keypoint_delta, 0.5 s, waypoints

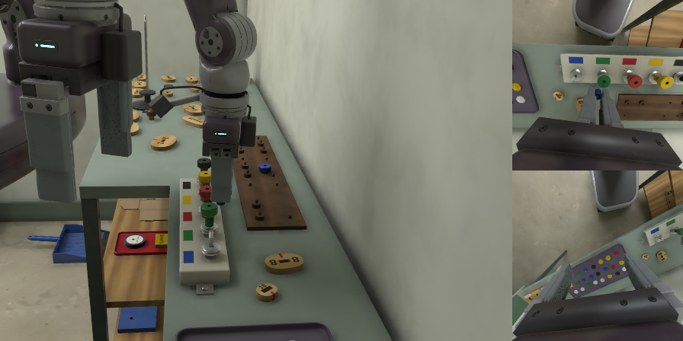R -136 178 422, 0 100 0, 20 0 98, 94. L -34 333 704, 0 100 2, 3 -2 100, 12. Base. Camera 442, 2 39 92, 100 -5 0

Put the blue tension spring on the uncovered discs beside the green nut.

R500500500500500500500500500 L491512449496501492505500502 B500500500
